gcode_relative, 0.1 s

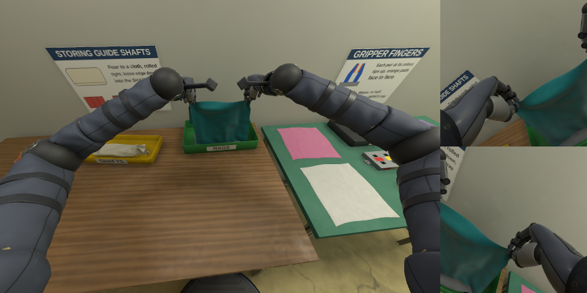R 681 -112 1102, 40 11 -91, 90 15 41, 0, tips 17 44 122, 21 57 126, 4 53 124, -13 51 122, -28 52 109. L 659 106 1102, 42 -3 -91, -91 -3 -42, 0, tips 16 -45 122, 21 -58 125, 4 -55 124, -13 -52 122, -28 -54 110. Base. Head 0 44. Camera 132 0 1370, 72 0 -69, 0 -100 0

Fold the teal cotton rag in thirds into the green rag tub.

T1 G91 G1 X2.1 Y1.1 Z-4.0 A0.0 B0.2 C0.0 S0.2
T2 G91 G1 X1.9 Y0.6 Z-4.4 A0.0 B0.5 C0.0 S0.0
